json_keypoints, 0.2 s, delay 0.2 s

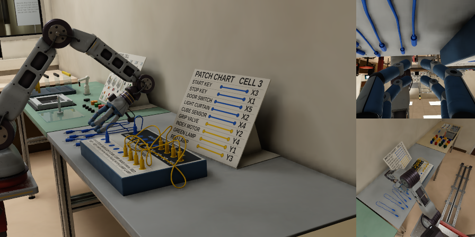R 664 -101 77, -84 -1 -55, 1 -100 1, 18, tips 18 -17 147, 18 17 146, -18 17 147, -18 -17 147. Base. Camera 219 -1824 510, 41 88 -23, 90 -43 -6
{"arm": {"points": [763.9, -99.3, 143.1, 663.5, -82.0, 77.0, 663.7, -119.8, 77.5], "thumb": [18.4, -16.8, 146.7], "index": [18.4, 17.0, 146.4], "middle": [-18.4, 16.7, 146.6], "ring": [-18.4, -16.8, 146.7]}, "base": [0.0, 0.0, 0.000]}

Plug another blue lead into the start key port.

{"arm": {"points": [764.0, -98.6, 117.5, 663.4, -82.2, 51.3, 664.1, -119.9, 51.8], "thumb": [18.5, -17.5, 146.6], "index": [18.4, 16.7, 146.3], "middle": [-18.4, 17.0, 146.7], "ring": [-18.4, -17.0, 146.9]}}
